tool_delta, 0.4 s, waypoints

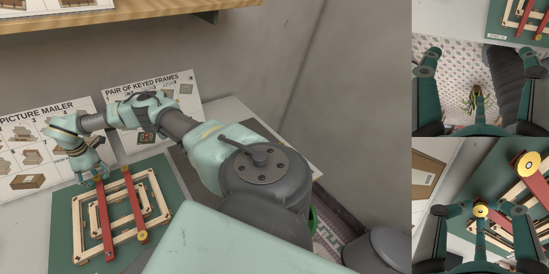R -406 612 410, 0 100 0, 62 0 -79, 34, tips 0 -25 146, 22 13 146, -22 13 146. L -414 339 13, 0 100 0, 42 0 91, 142, tips 0 82 147, 71 -41 147, -71 -41 147. Base. Head -65 44. Camera 685, 0 70 71, 100 0 0

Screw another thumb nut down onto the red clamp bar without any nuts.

R500500499500500381499t500501500i500500500m501500500 L500500500 B500500500
